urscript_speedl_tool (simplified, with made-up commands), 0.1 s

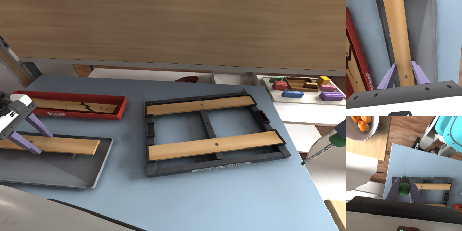R 316 208 153, 0 100 0, -100 0 -1, 29. L -458 454 278, 0 100 0, -9 0 -100, 52. Base. Head 16 48. Camera 496, 0 75 66, 100 0 0

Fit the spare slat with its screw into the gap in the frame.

right: speedl(in_tool([0.000, 0.000, 0.000, 0.00, 0.00, 0.00]), a=5)
right: rq_move(255)
left: speedl(in_tool([0.036, -0.014, -0.181, 0.00, 0.00, 0.00]), a=5)
left: rq_move(171)
set_base([0.000, 0.000, 0.00])
set_head([0.00, 0.00])
